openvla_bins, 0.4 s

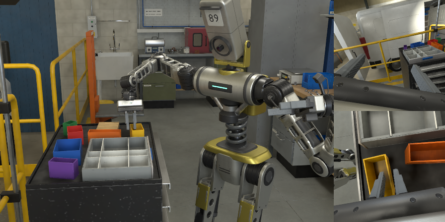R -160 73 1701, 8 98 -16, -98 5 -19, 20. L 333 -5 1143, -100 8 -3, -2 15 99, 110. Base. Camera 586, 0 -96 -27

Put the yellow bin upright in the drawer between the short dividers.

128 128 128 128 128 126 1 128 128 128 128 128 128 255 128 128 128
